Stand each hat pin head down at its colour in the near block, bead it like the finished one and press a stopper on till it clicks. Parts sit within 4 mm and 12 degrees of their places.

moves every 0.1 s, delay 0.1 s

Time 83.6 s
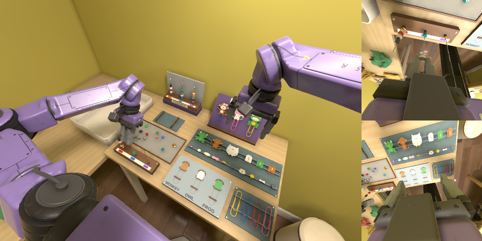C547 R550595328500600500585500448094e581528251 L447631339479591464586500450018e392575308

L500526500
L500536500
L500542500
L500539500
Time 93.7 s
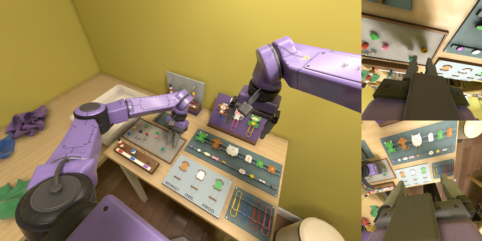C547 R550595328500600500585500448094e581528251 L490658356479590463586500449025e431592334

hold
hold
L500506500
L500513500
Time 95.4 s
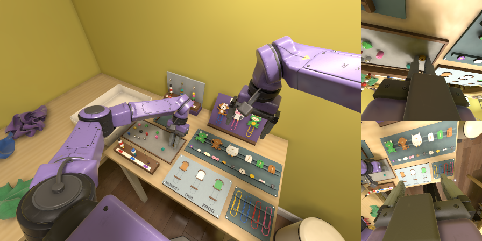C547 R550595328500600500585500448094e581528251 L491664356479591463586500450017e433595334

L486452499
L482445498
L479441497
L473445494
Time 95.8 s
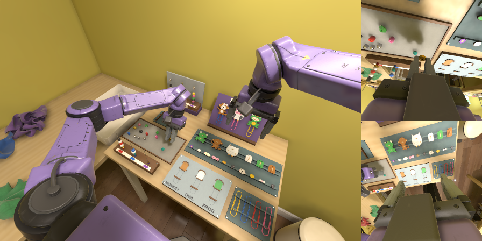C547 R550595328500600500585500448094e581528251 L486649356479591464586500450017e426587333

L465452490
L455464485
L448476481
L444488479
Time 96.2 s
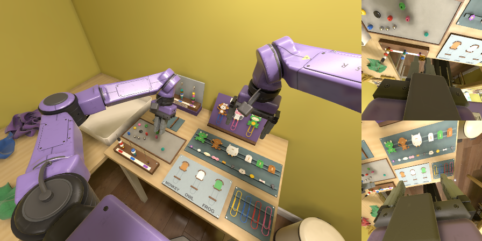C547 R550595328500600500585500448094e581528251 L475632353479591464586500450017e415579329

L443496477
L449500479
L459502483
L474502489
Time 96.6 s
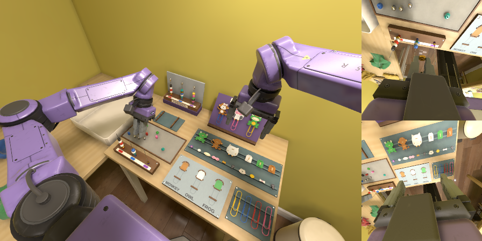C547 R550595328500600500585500448094e581528251 L456629345479591464586499450017e399576316

L487501495
hold
hold
hold
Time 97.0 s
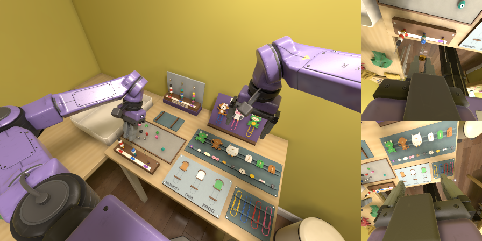C547 R550595328500600500585500448094e581528251 L449629343479591463586500450017e394576311

hold
L497500496
L495500492
L494501491
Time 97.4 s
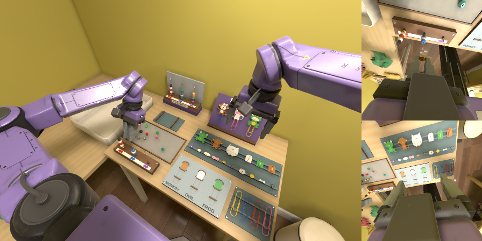C547 R550595328500600500585500448094e581528251 L448629342479591463586500450017e394576311

L496502493
L498503496
L499505499
L500508500
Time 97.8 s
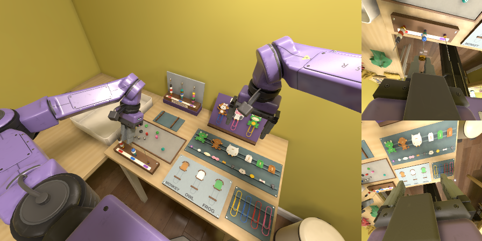C547 R550595328500600500585500448094e581528251 L447630340479591463586500450017e392576309

L500512500
L500522499
L500531500
L500535500
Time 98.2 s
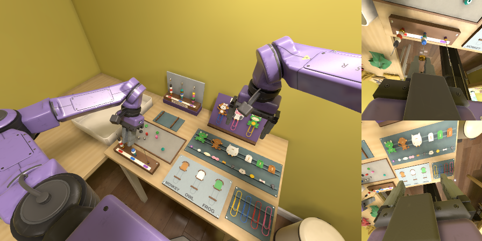C547 R550595328500600500585500448094e581528251 L447636340479590463586500450017e393576309

L501532500
L501521500
hold
L500501500
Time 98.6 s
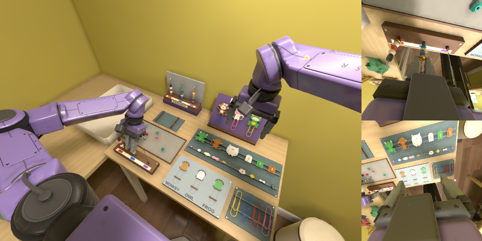C547 R550595328500600500585500448094e581528251 L447646340479590463586500450017e394577310

hold
hold
L500500500500500500510
L500500500500500500506
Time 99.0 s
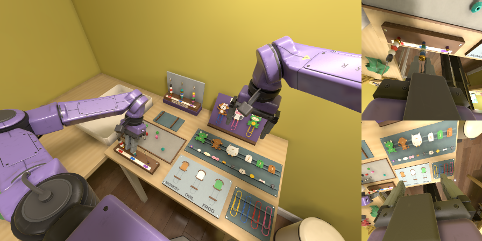C547 R550595328500600500585500448094e581528251 L447646340479591463586500450017e394577310

hold
hold
L501499501
L506498509
L512497518
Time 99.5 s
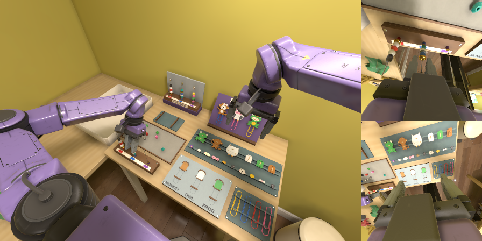C547 R550595328500600500585500448094e581528251 L447646340479591463586500450023e394577310

L523501525
L532506525e528508528
L541514518e531512528
L546521510
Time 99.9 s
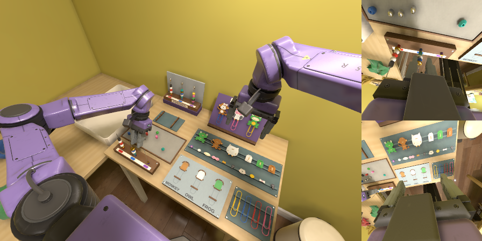C547 R550595328500600500585500448094e581528251 L454646347479590463586500450023e400578318

L549525504
L547526502
L539521501e529518515
L528515501e520519508
